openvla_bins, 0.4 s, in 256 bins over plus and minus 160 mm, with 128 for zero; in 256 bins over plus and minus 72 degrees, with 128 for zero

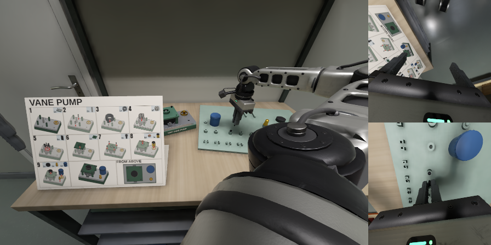R 238 -6 602, 0 81 59, -16 -58 80, 9. L -309 60 173, 0 81 59, -61 46 -64, 110. Base. Head -52 36. Camera 438, 0 -81 -59

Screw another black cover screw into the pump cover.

49 106 128 128 64 82 0 128 128 128 128 128 128 255 128 128 128 128 128
